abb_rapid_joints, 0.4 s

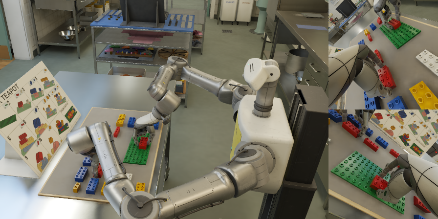R joints 86 50 -65 122 -118 90 -95, 512 -52 879, -1 1 -100, 100 8 -1, 14, tips 15 30 133, 27 71 136, 7 48 68, -11 47 60. L joints 70 56 -51 100 108 -72 -34, 639 147 878, 0 0 -100, -2 100 0, 38, tips 12 -12 134, 16 -85 135, 7 -47 74, -11 -43 66. Torso joints 548. Base. Camera 242 1045 1702, 14 -85 -50, -98 -18 3
T_ROB_R: MoveAbsJ [85.7,49.9,-65.2,122.5,-117.6,90.1,-95.0], vmax, fine, tool0;
T_ROB_R: g_MoveTo 13.7;
T_ROB_R: Set_thumb [15.3,30.0,133.3];
T_ROB_R: Set_index [26.6,71.5,135.8];
T_ROB_R: Set_middle [7.0,48.3,67.7];
T_ROB_R: Set_ring [-10.7,46.9,60.4];
T_ROB_L: MoveAbsJ [69.8,56.1,-51.0,99.7,107.9,-72.4,-33.6], vmax, fine, tool0;
T_ROB_L: g_MoveTo 38.2;
T_ROB_L: Set_thumb [12.2,-11.7,133.8];
T_ROB_L: Set_index [16.3,-85.2,135.3];
T_ROB_L: Set_middle [7.1,-47.1,73.9];
T_ROB_L: Set_ring [-10.9,-43.4,65.7];
Set_torso [547.7];
Set_base [0.0,0.0,0.0];

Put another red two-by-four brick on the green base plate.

T_ROB_R: MoveAbsJ [84.9,50.0,-66.0,122.9,-118.9,90.1,-94.6], vmax, fine, tool0;
T_ROB_R: g_MoveTo 0.0;
T_ROB_R: Set_thumb [19.1,60.9,122.4];
T_ROB_R: Set_index [21.6,41.3,123.5];
T_ROB_R: Set_middle [7.0,48.1,67.4];
T_ROB_R: Set_ring [-10.7,47.0,60.4];
T_ROB_L: MoveAbsJ [69.9,55.8,-51.1,99.2,107.9,-72.6,-33.8], vmax, fine, tool0;
T_ROB_L: g_MoveTo 24.0;
T_ROB_L: Set_thumb [12.2,-27.6,132.8];
T_ROB_L: Set_index [17.5,-68.4,133.4];
T_ROB_L: Set_middle [7.1,-47.2,69.0];
T_ROB_L: Set_ring [-10.9,-45.2,60.7];
Set_torso [546.9];
Set_base [0.0,0.2,0.0];
